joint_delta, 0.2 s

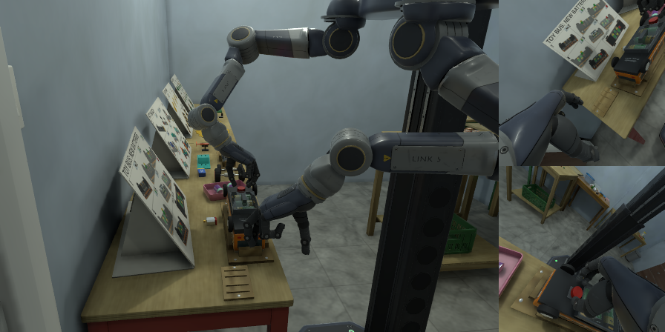R joints 21 84 -129 71 -53 77 39, 377 -153 118, 0 0 -100, -100 6 0, 28, tips 15 25 124, 24 68 125, 7 68 125, -10 40 66, -22 39 60. L joints -69 -54 59 120 47 -49 -5, 349 256 155, 0 0 -100, -91 42 0, 90, tips 15 6 124, 24 -100 126, 7 -100 125, -10 -41 66, -22 -39 59. Torso joints 719. Base. Camera 495 844 530, -13 -93 -34, -99 13 2

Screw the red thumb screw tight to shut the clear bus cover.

R436487510495399560385499t500500500m500500500r500500500l500500500 L501501497498499503499500i500500500m500500500r500500500l500500500 T502 B500500500
